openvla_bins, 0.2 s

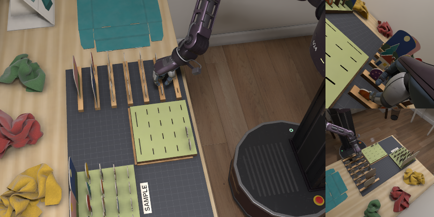R -1 -89 1413, -8 57 82, -99 8 -15, 7, tips 12 25 104, 13 53 105, 5 37 62, -8 33 56, -18 33 50. Base. Camera 1206, 0 -56 -83

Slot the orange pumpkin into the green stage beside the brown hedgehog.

127 128 132 128 128 128 22 128 128 128 128 128 128 128 128 128 128 128 128 128 128 128 128 128 128
